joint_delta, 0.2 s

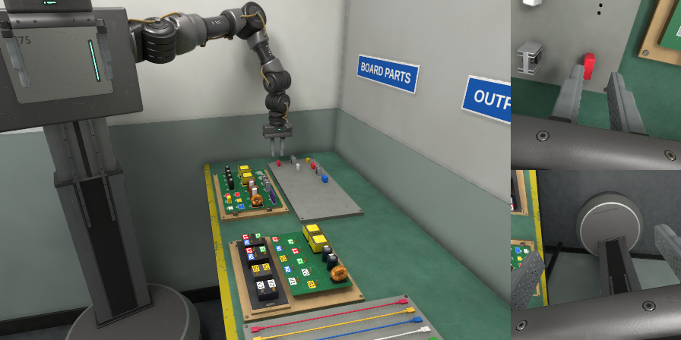R joints 151 -7 -132 96 -30 55 -159, 456 8 488, 0 0 -100, 0 -100 0, 110. L joints 60 112 -125 100 -27 2 -124, 48 685 65, 0 -1 -100, -33 -94 1, 25. Torso joints 838. Base. Camera 1093 0 564, -79 44 -42, 50 87 -3

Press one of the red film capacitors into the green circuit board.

R500500499500500500499500 L520481443464542511500500 B500500500
